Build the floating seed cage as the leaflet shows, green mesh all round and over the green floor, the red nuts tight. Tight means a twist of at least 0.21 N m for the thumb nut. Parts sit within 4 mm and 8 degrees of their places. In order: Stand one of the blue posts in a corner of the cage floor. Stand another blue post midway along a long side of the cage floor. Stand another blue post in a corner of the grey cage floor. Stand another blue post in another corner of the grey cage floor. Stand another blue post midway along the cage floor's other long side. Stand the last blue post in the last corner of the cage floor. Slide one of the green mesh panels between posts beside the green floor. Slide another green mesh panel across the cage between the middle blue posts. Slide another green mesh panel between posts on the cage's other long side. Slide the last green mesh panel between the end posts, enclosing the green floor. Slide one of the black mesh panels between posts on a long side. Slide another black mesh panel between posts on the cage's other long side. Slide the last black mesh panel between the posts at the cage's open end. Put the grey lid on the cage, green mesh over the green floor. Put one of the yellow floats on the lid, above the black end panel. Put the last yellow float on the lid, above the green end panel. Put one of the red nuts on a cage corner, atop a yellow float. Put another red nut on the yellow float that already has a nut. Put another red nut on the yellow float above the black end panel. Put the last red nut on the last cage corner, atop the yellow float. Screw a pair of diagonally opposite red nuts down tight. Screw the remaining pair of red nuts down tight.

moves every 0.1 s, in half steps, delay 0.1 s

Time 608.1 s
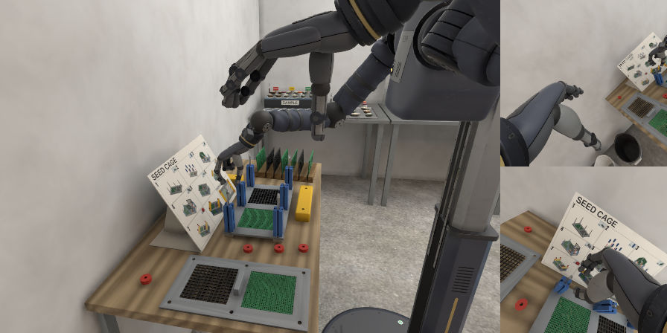C524 R478613480497599484402501522027t515526625i524567625m506567626r490540566l478539560e573573526 L506526347474595515583530453096t515512623i521394624m504394625r487393622l472396602e606525312

R546500594502502498500i500499500m500499500
R546500596503502497500t500506498i499497499m500495498r500500499l501500499e551488572
R545500597503502497500t500502500i500499500m500499500r499500500l501500500e549480571
R545500597503502495500t500506498i499497499m500496499r500500499l500500499
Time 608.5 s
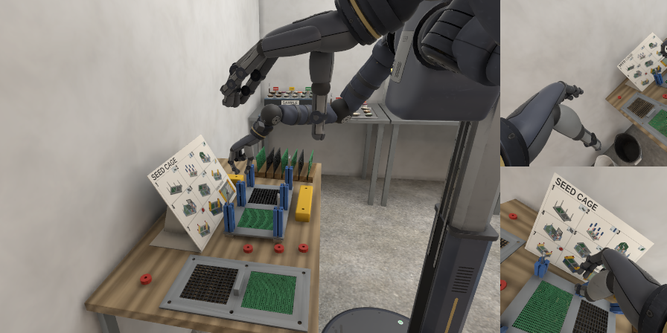C524 R488613501499599486403502523016t515531624i524562625m506562625r490540566l478539560e584572541 L506526348474595515583530453096t515512623i521394624m504394625r487393622l472396602e606525312

R546500594503502495500t501512496i499494498m500494498r500500497l500500498
R546500596503502497500t500499500i500500501m500501500r500500501l500500501
R546500596503502497500l500500501
R546500596503502495500i501503501r500500502
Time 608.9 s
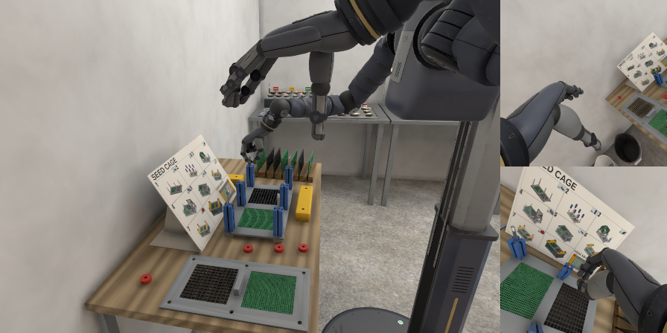C524 R498613522501599488403504524003t516540622i523558624m506557624r490540564l479539558e596567554 L506526348474595515583530453096t515512623i521394624m504394625r487393622l472396602e606525312

R544500595503502495500t500497501
R544500595503502497500
R546500594503502497500
R546500596503502495500e545446543
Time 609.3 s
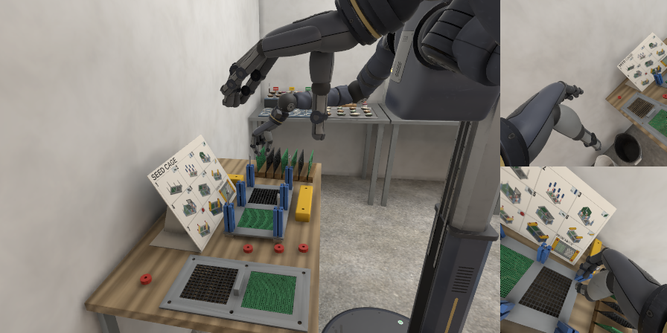C524 R508613543503599490404506526013t515532624i524561625m506561625r490540566l478539560e608558565 L506526348474595515583530453096t515512623i521394624m504394625r487393622l472396602e606525312

R546500596503502495500e540442540
R546500596505502497500
R544502595505502497500
R546506594503502495500
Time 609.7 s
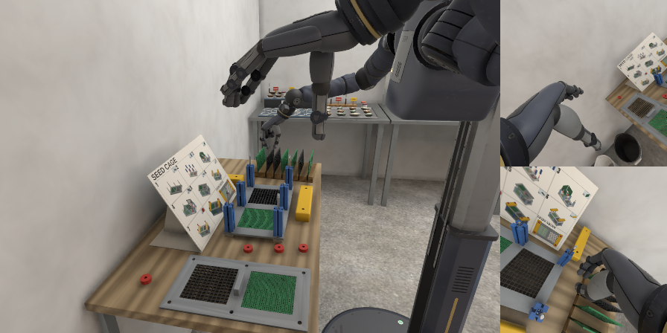C524 R519613564506600493404508528014t515532624i524561625m506561625r490540566l478539560e617546573 L506526348474595515583530453096t515512623i521394624m504394625r487393622l472396602e606525312

R546510594
R544520595503500497500
R543530591503502497500
R539546579503502497500
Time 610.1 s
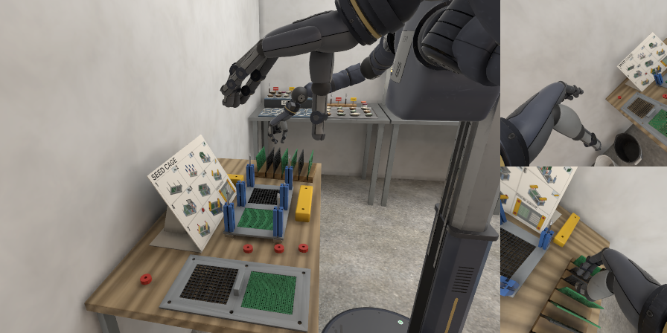C524 R529616585508600495405509528014t515532624i524561625m506561625r490540566l478539560e623537577 L506526348474595515583530453096t515512623i521394624m504394625r487393622l472396602e606525312

R532560567
R520562541502500498500
R508552519
R503530505
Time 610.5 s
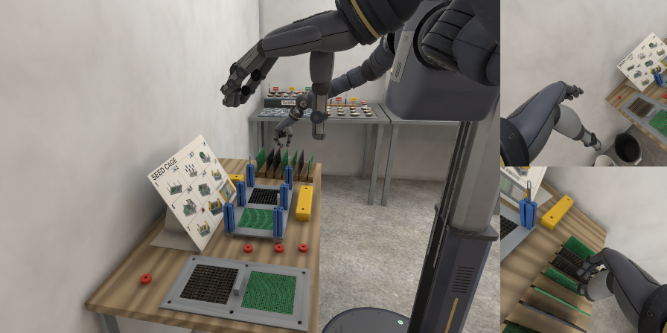C524 R536627599510599496405511529014t515532624i524561625m506561625r490540566l478539560e622540576 L506526348474595515583530453096t515512623i521394624m504394625r487393622l472396602e606525312

hold
hold
hold
hold
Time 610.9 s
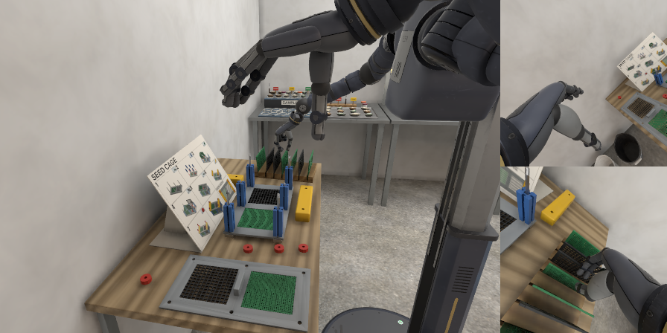C524 R536631600510599497405511529014t515532624i524561625m506561625r490540566l478539560e621543575 L506526348474595515583530453096t515512623i521394624m504394625r487393622l472396602e606525312

hold
R500516498
R500530498
R500534498
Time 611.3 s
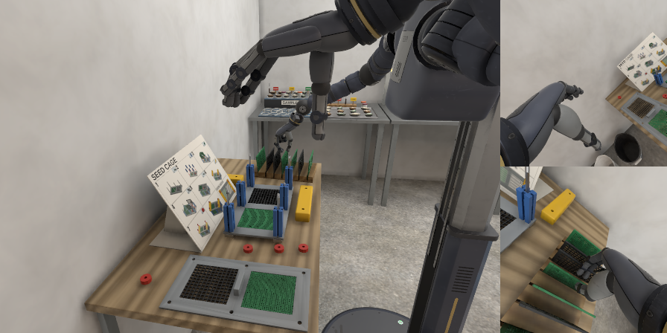C524 R536634600511599497405511529014t515532624i524561625m506561625r490540566l478539560e621544575 L506526348474595515583530453096t515512623i521394624m504394625r487393622l472396602e606525312

R498530500
R500520500
hold
hold
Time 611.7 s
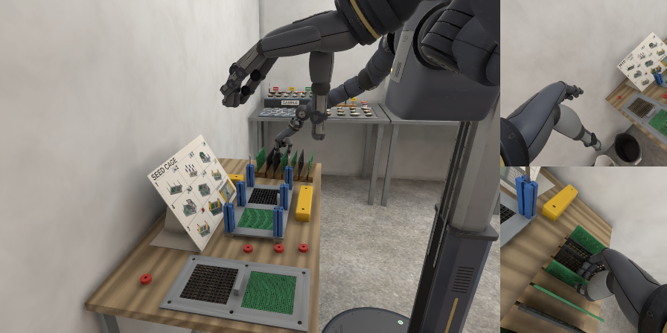C524 R536639600510599497405511529013t515532624i524561625m506561625r490540566l478539560e619548572 L506526348474595515583530453096t515512623i521394624m504394625r487393622l472396602e606525312

hold
R500500500
hold
Rt500506500i498496500m498498500
Rt501512498i497491497m498495500
Rt502513497m499492496
Rt502511497i499491497m500492496
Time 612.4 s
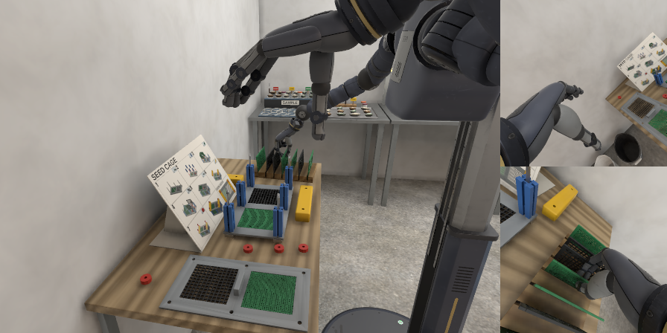C524 R536639600510599497405511529005t515538624i522557625m505559625r490540566l478539560e619548572 L506526348474595515583530453096t515512623i521394624m504394625r487393622l472396602e606525312

Rt502515495i499491497m500492496
Rt502517494m500492496
Rt502517493i499492496m500492495
hold
hold
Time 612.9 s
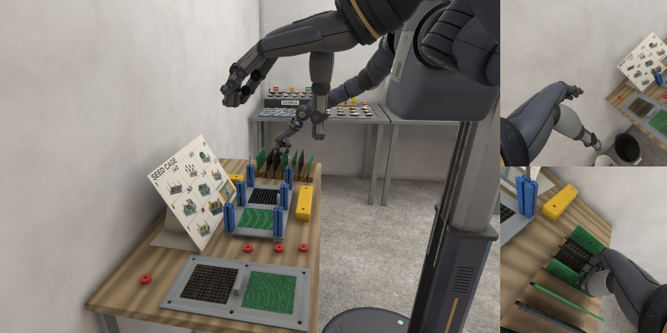C524 R536639600510599497405511529000t516541624i521555624m504555623r490540566l478539560e619548572 L506526348474595515583530453096t515512623i521394624m504394625r487393622l472396602e606525312

Rm500492496
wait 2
R500484500
R500466500
R500450500
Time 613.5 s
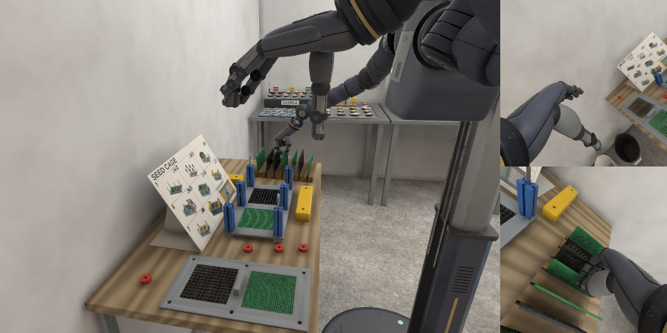C524 R536637600511599497405511529000t515541623i521555624m503555623r490540566l478539560e619547573 L506526348474595515583530453096t515512623i521394624m504394625r487393622l472396602e606525312

R500438500
R500420500
R499404496
R491396488
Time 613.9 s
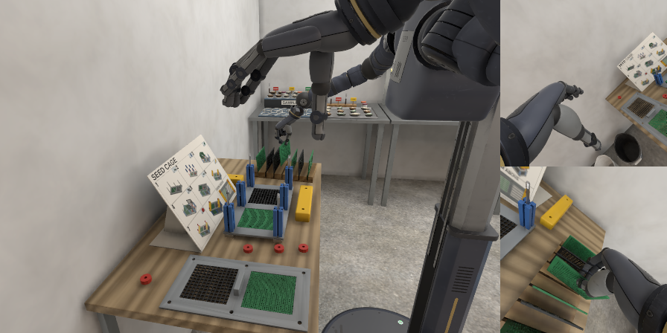C524 R536621600510599497405511529000t516541623i521556624m503554622r490540566l478539560e623538577 L506526348474595515583530453096t515512623i521394624m504394625r487393622l472396602e606525312

R484400473498498500500
R471412453498496500500
R459428436498496500500
R450452425498496500500
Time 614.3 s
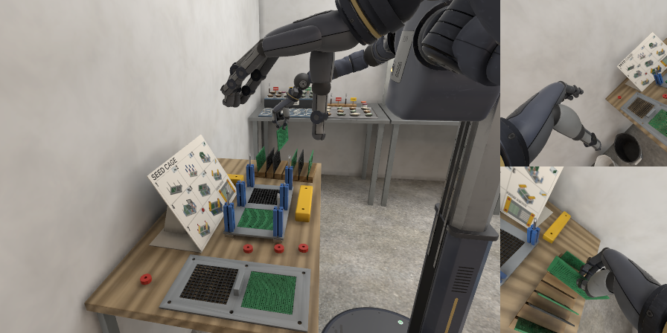C524 R531601592510599497404511528000t516541623i521556624m503554622r490540566l478539560e626526581 L506526348474595515583530453096t515512623i521394624m504394625r487393622l472396602e606525312

R448472424498496500500
R457488438
R469496452500498500500
R472500449498496500500
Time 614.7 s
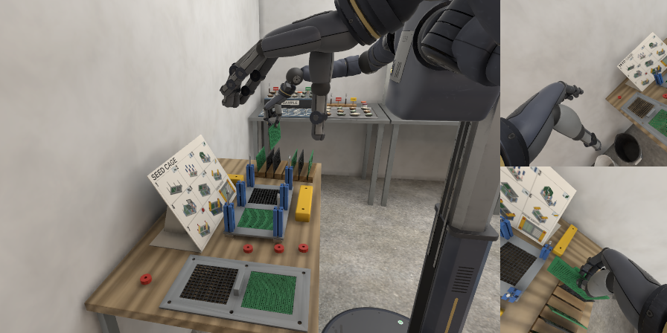C524 R521595577510599496404511526000t516541623i521556624m503554622r490540566l478539560e620533579 L506526348474595515583530453096t515512623i521394624m504394625r487393622l472396602e606525312

R470500439498496500500
R468500421
R468500403500496500500
R474500393498494500500
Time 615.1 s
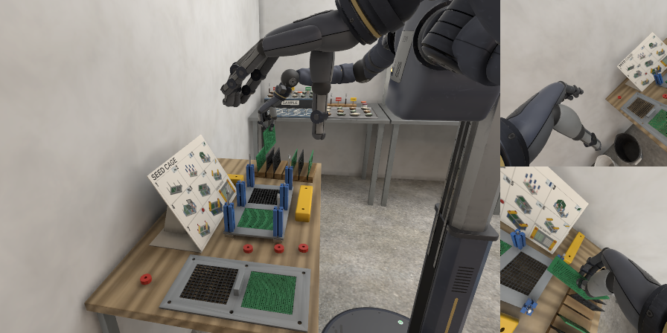C524 R515595562510599496403511523000t516541623i521556624m503554622r490540566l478539560e613541576 L506526348474595515583530453096t515512623i521394624m504394625r487393622l472396602e606525312

R481498391e460536476
R494500391500496500500
R500500393500494500500
R507500396498494500500
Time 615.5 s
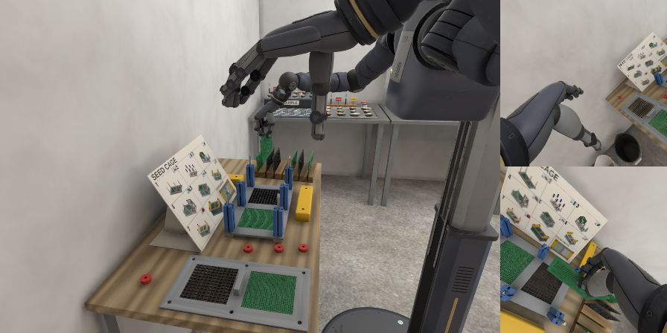C524 R511595538510599496402511520000t516541623i521556624m503554622r490540566l478539560e605550571 L506526348474595515583530453096t515512623i521394624m504394625r487393622l472396602e606525312

R511500405
R512500426498498500500
R511500442498498500500
R515502441498496500500
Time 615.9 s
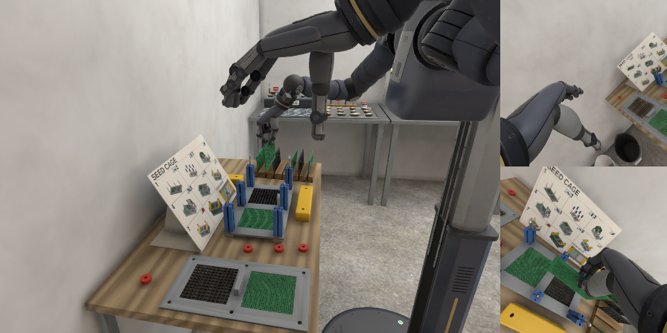C524 R513595519509599495402510517000t516541623i521556624m503554622r490540566l478539560e599557564 L506526348474595515583530453096t515512623i521394624m504394625r487393622l472396602e606525312

R517504430
R519508414500496500500
R522514399500496500500
R522528399500496500500
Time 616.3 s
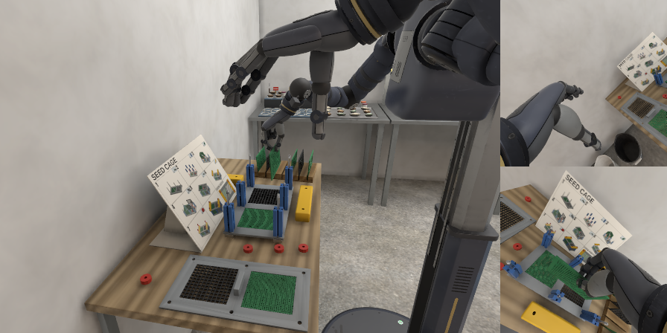C524 R517597503509599495402510514000t516541623i521556624m503554622r490540566l478539560e595563558 L506526348474595515583530453096t515512623i521394624m504394625r487393622l472396602e606525312

R521540411e487536450
R515548441
R507546470498500500500
R504530491
